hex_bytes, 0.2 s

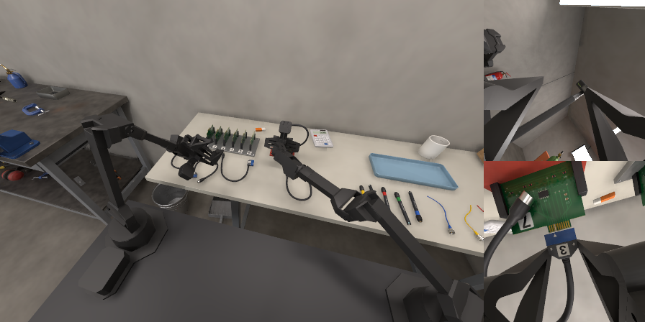R 198 552 711, 24 31 92, -97 0 26, 34. L -88 392 456, 64 -58 -51, -68 -74 -2, 55. Camera 659, 0 71 71, 100 0 0

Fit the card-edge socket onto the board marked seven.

80C8117F17F27FE7FFA3780080080080080080028D
